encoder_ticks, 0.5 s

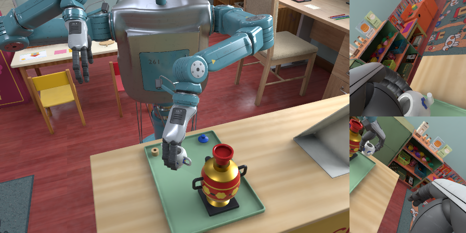R joints 114 64 -56 138 90 -105 71, 406 -242 309, 0 0 -100, 100 0 0, 96, tips 15 -12 123, 21 106 124, 4 106 125. L joints 114 11 -101 70 78 -57 46, 663 -6 174, 0 0 -100, -93 36 0, 50, tips 15 -12 124, 21 -77 125, 4 -78 125. Torso joints 194. Base. Camera 1152 -32 682, -79 5 -61, 9 100 -3
3349,2774,1411,3614,3071,851,2850,96,15,-12,123,21,106,124,4,106,125,3350,2168,904,2848,2931,1395,2568,50,15,-12,124,21,-77,125,4,-78,125,194,0,0,2048

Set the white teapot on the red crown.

3350,2772,1411,3614,3071,851,2851,96,15,-12,123,21,106,124,4,106,125,3451,2123,891,2770,2919,1156,2880,36,14,-29,122,20,-67,123,4,-71,124,194,0,0,2048
